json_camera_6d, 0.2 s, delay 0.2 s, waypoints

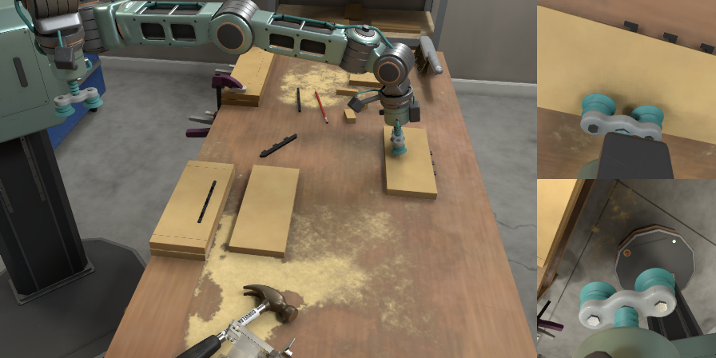R -313 -118 831, 0 80 60, -80 36 -47, 40. L 287 -76 1113, 19 80 57, -14 59 -79, 40. Camera 642, 0 -80 -60
{"right": {"position": [-0.313, -0.118, 0.831], "rotation": [0.594, 0.486, -0.641, -0.805, 0.358, -0.473], "gripper": 0.040}, "left": {"position": [0.287, -0.076, 1.113], "rotation": [0.971, -0.072, -0.230, -0.143, 0.594, -0.792], "gripper": 0.040}}

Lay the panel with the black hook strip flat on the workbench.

{"right": {"position": [-0.313, -0.118, 0.831], "rotation": [0.594, 0.486, -0.641, -0.805, 0.358, -0.474], "gripper": 0.040}, "left": {"position": [0.287, -0.066, 1.121], "rotation": [0.971, -0.058, -0.230, -0.150, 0.597, -0.788], "gripper": 0.000}}
